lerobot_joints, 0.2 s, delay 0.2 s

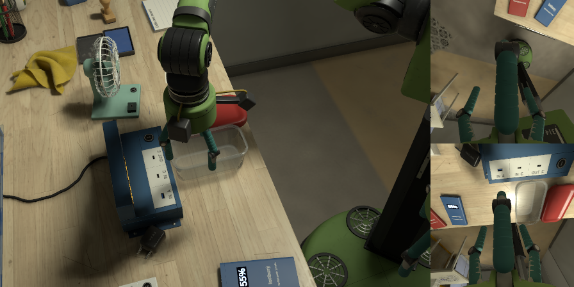R joints -25 120 15 101 -65 75 -144, 424 -412 1072, -2 0 -100, -30 -95 0, 79. L joints 110 12 -89 79 -72 98 -111, 477 -1 1160, 0 0 -100, 0 -100 0, 102. Torso joints 778. Camera 887 -85 1761, -55 -34 -76, -50 87 -2
{"right_j1.pos": -25.0, "right_j2.pos": 120.0, "right_j3.pos": 15.5, "right_j4.pos": 101.0, "right_j5.pos": -64.6, "right_j6.pos": 74.5, "right_j7.pos": -144.4, "right_grip.pos": 77, "left_j1.pos": 109.9, "left_j2.pos": 11.5, "left_j3.pos": -88.9, "left_j4.pos": 79.1, "left_j5.pos": -71.8, "left_j6.pos": 98.4, "left_j7.pos": -110.8, "left_grip.pos": 100, "t1.pos": 778.3}

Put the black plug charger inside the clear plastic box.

{"right_j1.pos": -56.4, "right_j2.pos": 132.5, "right_j3.pos": 26.3, "right_j4.pos": 72.6, "right_j5.pos": -54.6, "right_j6.pos": 64.5, "right_j7.pos": -146.5, "right_grip.pos": 62, "left_j1.pos": 109.8, "left_j2.pos": 11.5, "left_j3.pos": -88.9, "left_j4.pos": 79.0, "left_j5.pos": -71.7, "left_j6.pos": 98.4, "left_j7.pos": -110.9, "left_grip.pos": 100, "t1.pos": 778.5}
